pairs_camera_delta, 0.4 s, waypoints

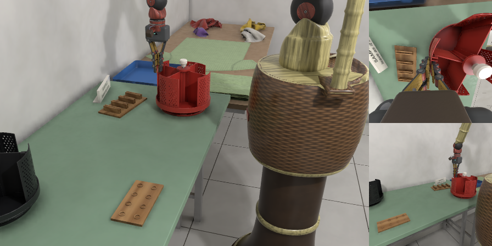R -111 -237 1606, -1 89 46, 96 14 -26, 2. Base. Camera 699, 1 -89 -46

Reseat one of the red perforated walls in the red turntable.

position x=+1 y=-74 z=-39 rotation rx=+0.0 ry=+0.0 rz=-0.1 grip=-2 | base forward=+0 left=+0 turn_left=+0.0
